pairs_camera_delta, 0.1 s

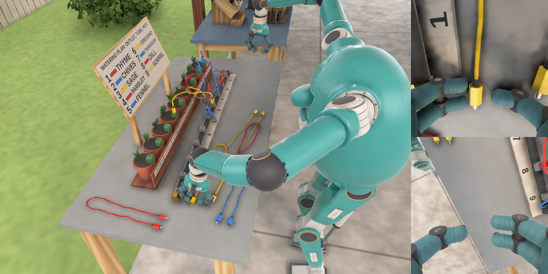R 258 -410 1546, 8 77 64, -82 -32 48, 26, tips 0 -23 130, 12 21 131, -12 21 131. L -41 233 1170, -11 71 70, 93 33 -18, 26, tips 0 22 129, 12 -21 131, -12 -21 131. Base. Camera 933, -8 -76 -65

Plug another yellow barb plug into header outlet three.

R: position x=-1 y=+0 z=-1 grip=-1 thumb thumb_x=+0 thumb_y=+0 thumb_z=+0 index index_x=+0 index_y=+0 index_z=+0 middle middle_x=+0 middle_y=+1 middle_z=+1 | L: position x=+0 y=+2 z=+2 rotation rx=+0.3 ry=-0.3 rz=+0.3 grip=-9 thumb thumb_x=+0 thumb_y=-3 thumb_z=+1 index index_x=+0 index_y=+4 index_z=+0 middle middle_x=+0 middle_y=+4 middle_z=+0 | base forward=+0 left=+0 turn_left=+0.0
